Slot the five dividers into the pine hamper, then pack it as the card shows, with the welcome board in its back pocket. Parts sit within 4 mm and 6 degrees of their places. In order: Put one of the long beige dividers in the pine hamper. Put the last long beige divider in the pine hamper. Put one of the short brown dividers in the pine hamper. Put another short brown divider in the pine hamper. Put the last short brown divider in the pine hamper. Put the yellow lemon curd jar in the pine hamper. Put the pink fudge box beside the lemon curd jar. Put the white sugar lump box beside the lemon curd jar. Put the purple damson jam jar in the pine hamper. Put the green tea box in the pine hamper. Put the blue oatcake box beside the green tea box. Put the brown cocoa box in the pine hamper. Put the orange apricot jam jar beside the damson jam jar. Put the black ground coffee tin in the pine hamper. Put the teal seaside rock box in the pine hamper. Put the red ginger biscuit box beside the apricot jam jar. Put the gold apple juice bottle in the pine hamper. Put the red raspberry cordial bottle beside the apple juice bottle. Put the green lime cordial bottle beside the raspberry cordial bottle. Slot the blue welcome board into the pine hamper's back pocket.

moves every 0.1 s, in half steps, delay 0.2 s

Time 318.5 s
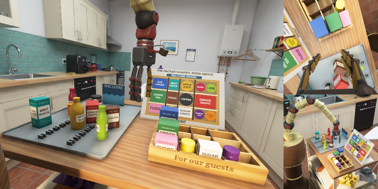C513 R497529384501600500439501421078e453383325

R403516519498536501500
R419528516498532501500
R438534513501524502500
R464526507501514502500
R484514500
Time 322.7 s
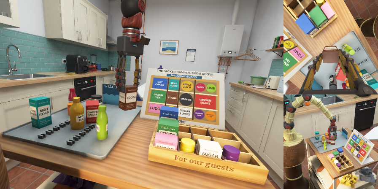C513 R493518379500600501430501428056e449377317

R592456454499468498500
R593462455499468498500
R595470454499468498500
R598476454500468497500
R596488456500468497500
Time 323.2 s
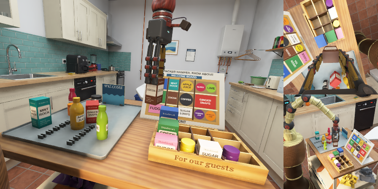C513 R519508368499600501454500411056e459376310

R590502455499470498500
R573516462499474498500
R555526472500482497500
R530524483500490497500
R511512491
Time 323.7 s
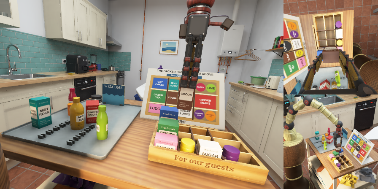C513 R541511358499600500477500403056e471382308

R499500496500498497500
Re512500508
R497496500500500500500
hold
R499498498
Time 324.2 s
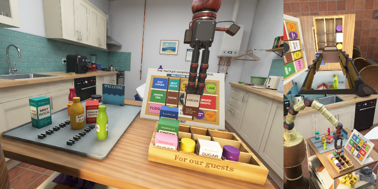C513 R543513357501600500479501402056e472382308

hold
hold
R495494497
R493494498
hold
